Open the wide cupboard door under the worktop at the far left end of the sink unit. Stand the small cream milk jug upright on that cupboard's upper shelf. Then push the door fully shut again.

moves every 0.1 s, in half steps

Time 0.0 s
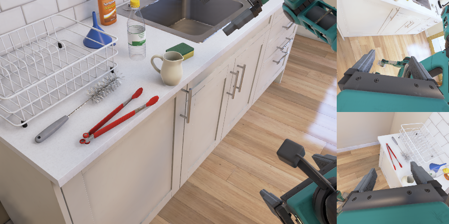C541 R532579432425564484450461577094e606593486 L558604333499566575582457538094e593615247

R500500500500500500460
R488510497497498495460
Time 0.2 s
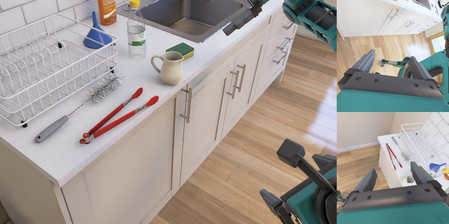C541 R532579432425564483450461577090e606593486 L558604333499566575582457538094e593615247

R467526491494492487460
R449544484490488483460
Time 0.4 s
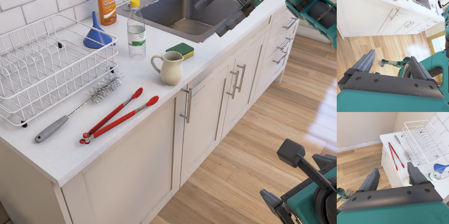C541 R527583431430568479444466576072e608589486 L558604333499566575582457538094e593615247

R434558482483486482467
R430570482479484483500
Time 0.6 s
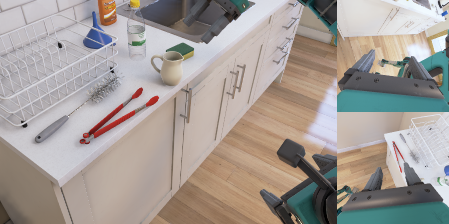C541 R520590429436571470438476575054e610580486 L558604333499566575582458538094e593615247

R433580483475484485500
R443588487475484489500
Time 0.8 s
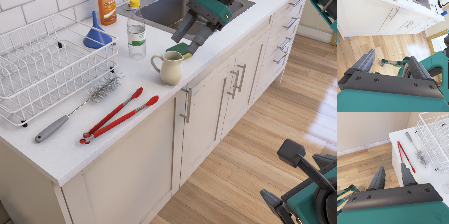C541 R513599427442571460433486573044e609573485 L558604333499566575582457538094e593615247

R454592491475486494500
R470596496472488497500
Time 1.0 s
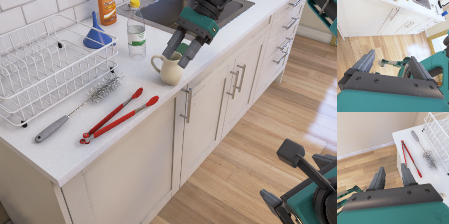C541 R509609426446568451429495570044e606573484 L558604333499566575582457538094e593615247

R486600502470490503500
R501600511470496507500
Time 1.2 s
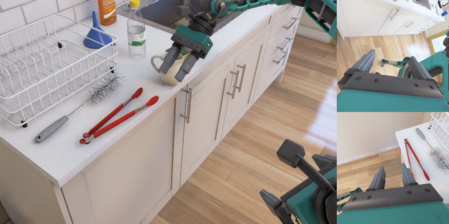C541 R508621427447561441427502568044e605579485 L558604333499566575582457538094e593615247

R512598516474504510500
R517598518476510511500e546612505
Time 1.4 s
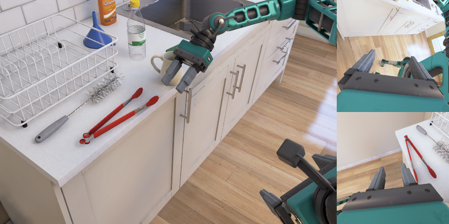C541 R509631429443553437428506569044e609591486 L558604333499566575582457538094e593615247

R520598519479514512500e553606495
R519598527484520509500
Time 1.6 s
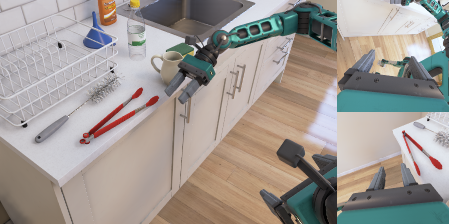C541 R511642431437546437432508573044e614603486 L558604333499566575582457538094e593615247

R521598530488526508500
R521594536492532506500
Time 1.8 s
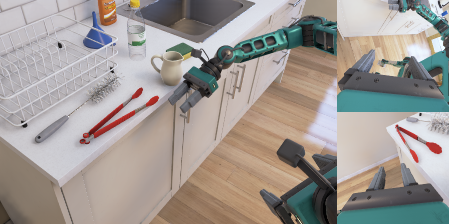C541 R514653435429541442440509580044e621613484 L558604333499566575582457538094e593615247

R524590542493536503500
R525582546496536500500
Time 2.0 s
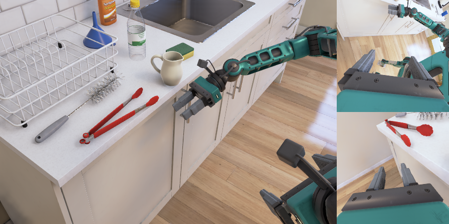C541 R517663440422539452452511587044e627620481 L558604333499566575582457538094e593615247

R528572547497536499500
R528564547497536499500
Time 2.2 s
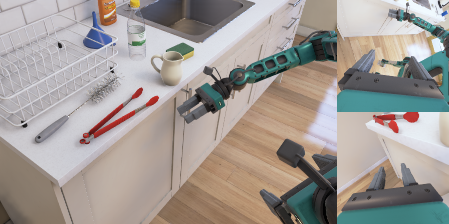C541 R520670445416539463465512593044e632623479 L558604333499566575582457538094e593615247

R529558548498538496500
R528552551500538496500
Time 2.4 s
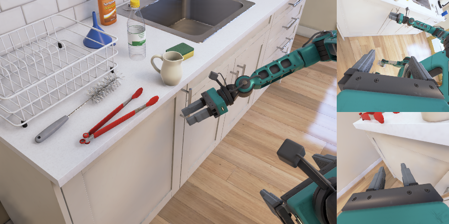C541 R523677450412540475478513597044e635622479 L558604333499566575582457538094e593615247

R529546553500536496500
R530542555501536493500
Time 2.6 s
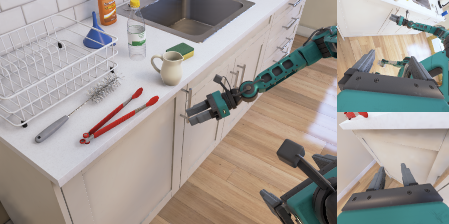C541 R526682456410542487492513599044e635619480 L558604333499566575582457538094e593615247

R530538556505536491500
R529532557507536490500
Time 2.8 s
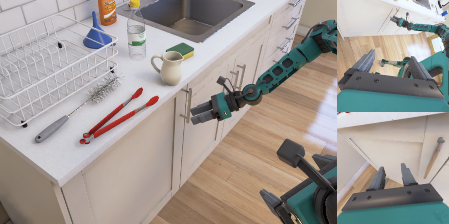C541 R529686462411545500506511599044e633616482 L558604333499566575582457538094e593615247

R527526558507536490500
R525522559508534488500
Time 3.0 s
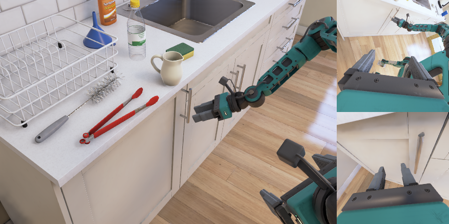C541 R532688469414548513520509598044e631614483 L558604333499566575582457538094e593615247

R522518558508534488500
R518516553509534491500
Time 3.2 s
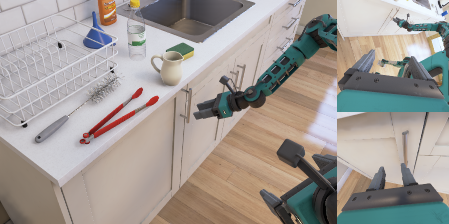C541 R535690475418552526533504594044e629612484 L558604333499566575582457538094e593615247

R512512550508532494500
R498516543505524496500
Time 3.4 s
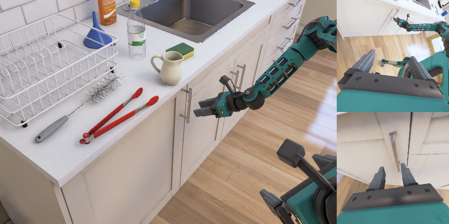C541 R536692481423552536543501590044e629613484 L558604333499566575582457538094e593615247

R480522538503516497486
R466526531
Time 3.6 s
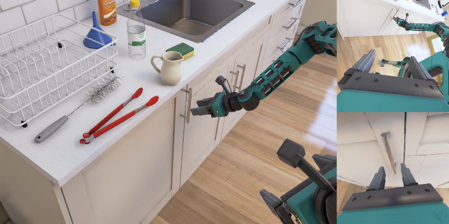C541 R533694485425553540548500588044e627617482 L558604333499566575582457538094e593615247

R457530522
R458528519
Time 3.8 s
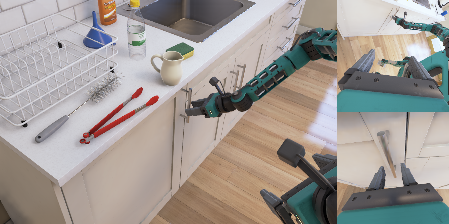C541 R528698487425553541548500588044e625622480 L558604333499566575582457538094e593615247

R466522516
R478514510
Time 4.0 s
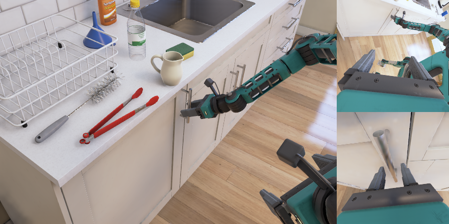C541 R524700489425553540547500588041e623625478 L558604333499566575582457538094e593615247

hold
hold
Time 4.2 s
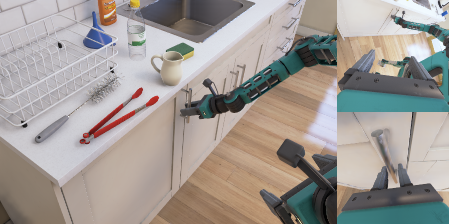C541 R524700489425553540547500588030e622626478 L558604333499566575582457538094e593615247

R500498500500500500470
hold
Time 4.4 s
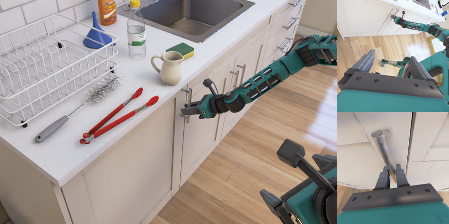C541 R524700489425553540548500588017e622626478 L558604333499566575582457538094e593615247

R500500500
hold
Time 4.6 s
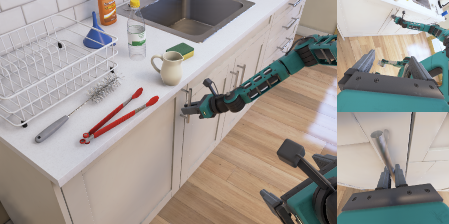C541 R524700489425553541548500588016e622626478 L558604333499566575582457538094e593615247

hold
hold
R522502481497506497500
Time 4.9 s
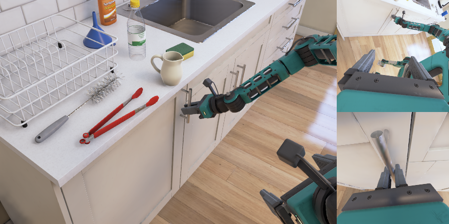C541 R524700489426553541548500588016e622626478 L558604333499566575582457538094e593615247

R546502461495514494500
R565502441493518490500
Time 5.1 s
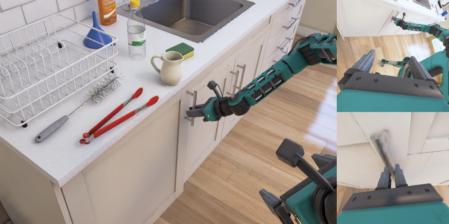C541 R530700484430556544553500584016e624625478 L558604333499566575582457538094e593615247

R572504432492520488500
R571504425491520486500
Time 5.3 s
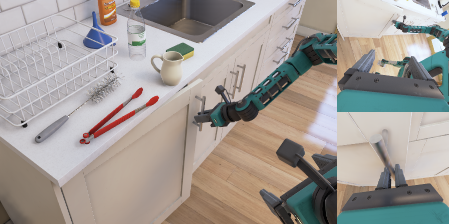C541 R536700478434559547558501581016e626625478 L558604333499566575582457538094e593615247

R568504422489518485500
R562506420489516485500
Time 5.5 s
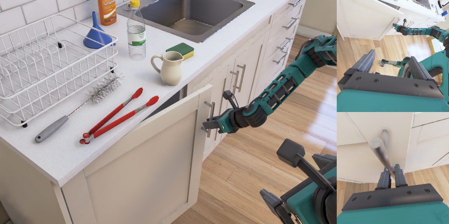C541 R546701467442565550565501576016e629627477 L558604333499566575582457538094e593615247

R560506420490516487500
R557506414490514489500e523546465
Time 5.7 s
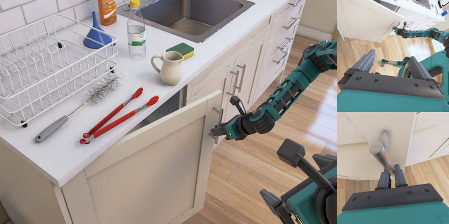C541 R553701458448569551570500571016e631630475 L558604333499566575582457538094e593615247

R554506411491514491500
R548506409495512494500
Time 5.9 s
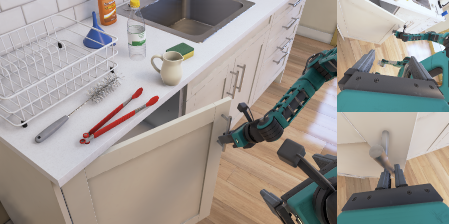C541 R559701449453571552574500567016e634636470 L558604333499566575582457538094e593615247

R544504409496508495500
R540504406497506497500
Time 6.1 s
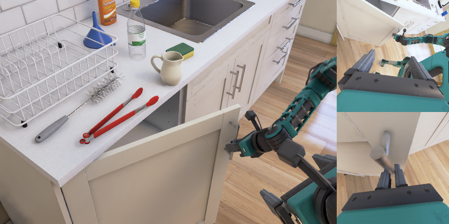C541 R564701439456572553577500564016e635642465 L558604333499566575582457538094e593615247

R536504406
R529504405497500499500
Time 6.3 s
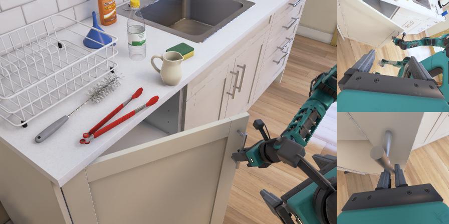C541 R568701429457572554578500563016e637648458 L558604333499566575582457538094e593615247

R525504411497498499500
R517504426
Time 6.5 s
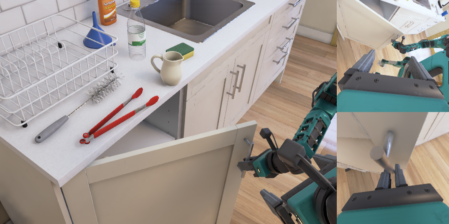C541 R571701420457573553578500563016e637652451 L558604333499566575582457538094e593615247

R509504447
R501504473
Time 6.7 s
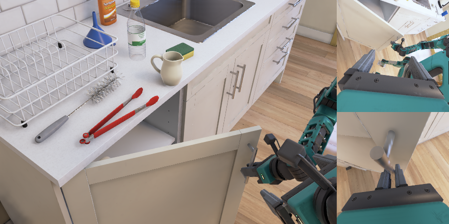C541 R572701415457573553578500563016e637655447 L558604333499566575582458538094e593615247

hold
R496504500500496500500
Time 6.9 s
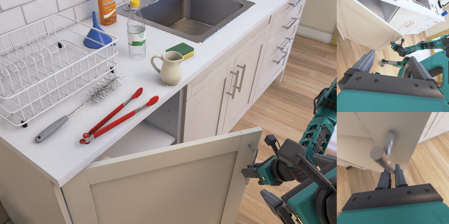C541 R572701415457573553578500563016e637655446 L558604333499566575582458538094e593615247

hold
R496504500499496498512
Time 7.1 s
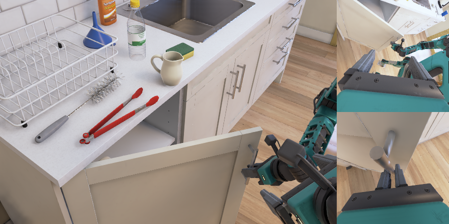C541 R572701415457573553577500563016e637655446 L558604333499566575582458538094e593615247

hold
hold
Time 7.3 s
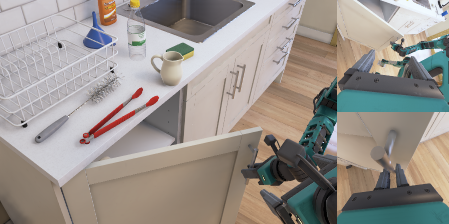C541 R572701415457573552577500564025e637655446 L558604333499566575582457538094e593615247

hold
R502498499
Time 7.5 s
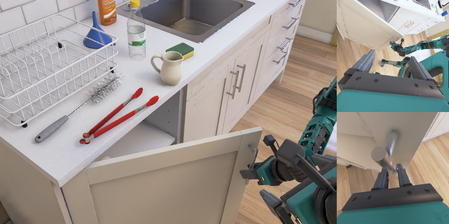C541 R571702415457573552577500564028e637655446 L558604333499566575582457538094e593615247

R511490486493502494500
R524478471486504489500
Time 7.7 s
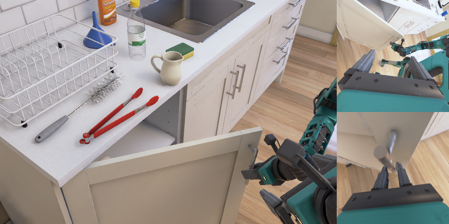C541 R573700413459577550577500563028e638655446 L558604333499566575582457538094e593615247

R528466465483502488500
R523460463483500488500e489504496
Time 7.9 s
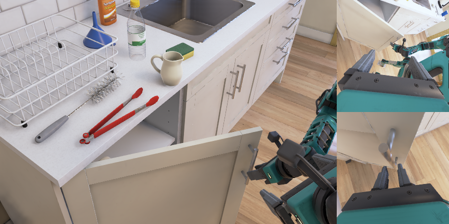C541 R576696408463581545578501563028e639655444 L558604333499566575582457538094e593615247

R500462462484494494500e482506495
R474466463486486502500e482506495
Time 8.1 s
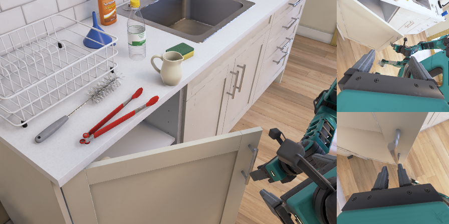C541 R575692404463584538575503566028e637656444 L558604333499566575582457538094e593615247

R452466463487478510500e473506499
R434458462489474518540
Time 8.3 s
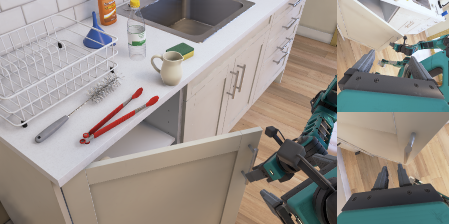C541 R569688400455584531569510572028e634657444 L558604333499566575582457538094e593615247

R426446464494474525540
R421436468499476527540
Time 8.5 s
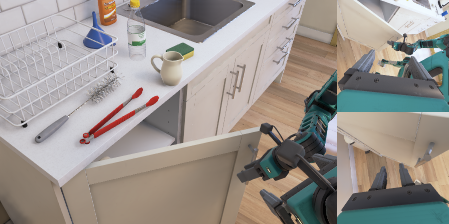C541 R561681396444579525560518578040e629657444 L558604333499566575582457538094e593615247

R420428475501478526540
R421424481504480522540
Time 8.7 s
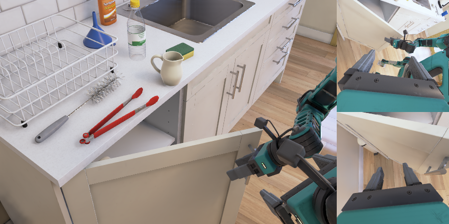C541 R552673394436574520552522583058e622658444 L558604333499566575582457538094e593615247

R421420492505482520540
R426420506506486517500
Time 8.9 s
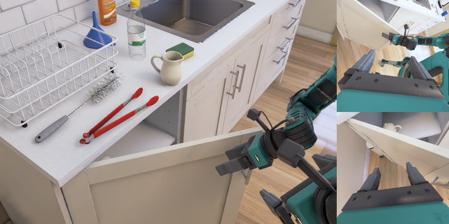C541 R543664393429568517545524586076e614657443 L558604333499566575582457538094e593615247

R430426526507490515500
R433432546508492512500
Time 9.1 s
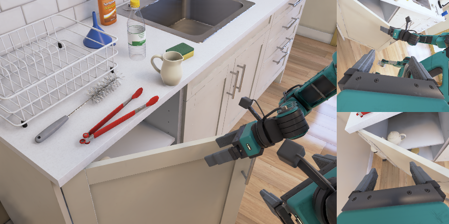C541 R536656397425564517540524588093e608655445 L558604333499566575582457538094e593615247

R440442565510496507500
R448452579511500504500e482466546
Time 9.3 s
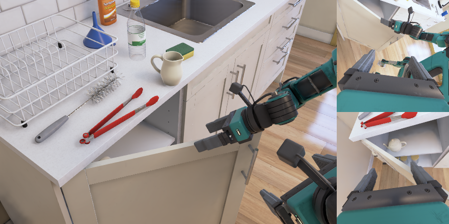C541 R529650405424562519539521590094e604651450 L558604333499566575582457538094e593615247

R458460590510502502500e497462550
R465464596510504498500
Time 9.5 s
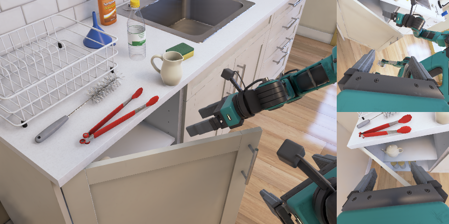C541 R525646415424561521540518590094e603647455 L558604333499566575582457538094e593615247

R473466598510506498500
R478466600510508498500
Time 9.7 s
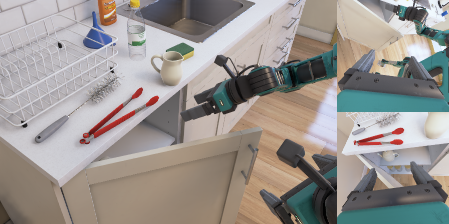C541 R522642426425561526542514590094e604642462 L558604333499566575582457538094e593615247

R485464602509508496500e516456548
R489462600509508496500e519458542
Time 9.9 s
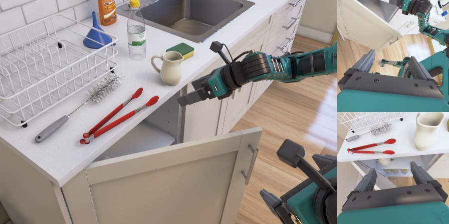C541 R520638437427562530545510589094e606637467 L558604333499566575582457538094e593615247

R492464601508510494500e518458540
R492462603508510494500e518458534
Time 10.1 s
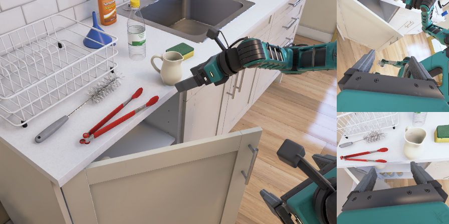C541 R519634448430563534548506587094e608632472 L558604333499566575582457538094e593615247

R494462597508510494500e517464527
R497464589507510497500e516472521
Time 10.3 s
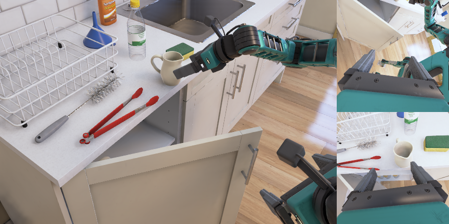C541 R519629459432563538551503586094e610628475 L558604333499566575582457538094e593615247

R500472571505508497500e511480515
R499480551505506497500e506488508
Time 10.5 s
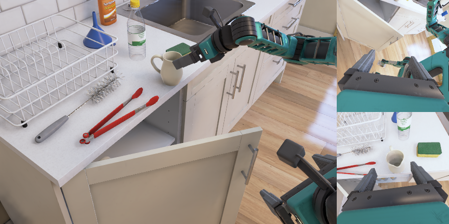C541 R519626466434563541553501585094e611626477 L558604333499566575582457538094e593615247

R499488527e502494504
hold
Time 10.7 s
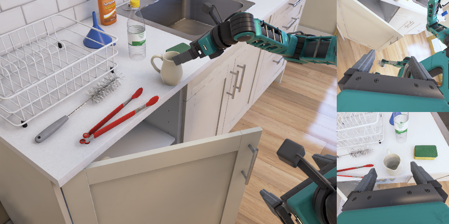C541 R519625468434563542554500584094e612625477 L558604333499566575582457538094e593615247

R500500500500500500500
hold
R498504501
